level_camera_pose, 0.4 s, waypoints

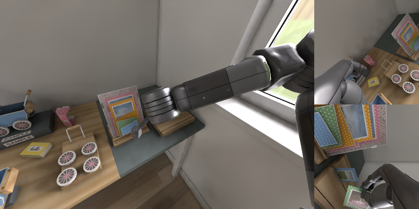R 43 304 362, 52 73 44, -58 -7 81, 0, tips 15 41 124, 24 50 125, 7 52 125, -10 42 57, -22 41 51. L -363 147 106, 0 100 0, 18 0 -98, 96, tips 15 12 123, 21 -106 124, 4 -106 125, -13 -107 122, -28 -104 102. Base. Head -11 29. Camera 1270, 2 63 78, 100 -3 0
R511576340552573544442493581000t500500500i500500500m500500500r500500500l500500500 L409537277500600500518500402096t500500500i500500500m500500500r500500500l500500500 B500500500 E500500

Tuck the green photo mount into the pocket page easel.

R497566338530590530446490583000t507542474i492478488m497479487r499501499
